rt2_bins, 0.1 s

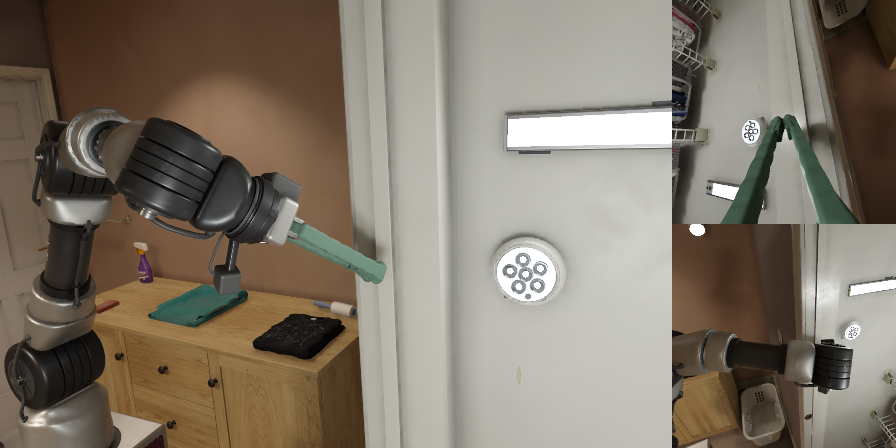R 49 -604 1438, 70 -45 -55, 49 87 -9, 0. Camera -470 -802 1609, 89 41 -20, 40 -91 -7

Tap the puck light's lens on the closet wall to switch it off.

0 126 110 124 124 117 123 255
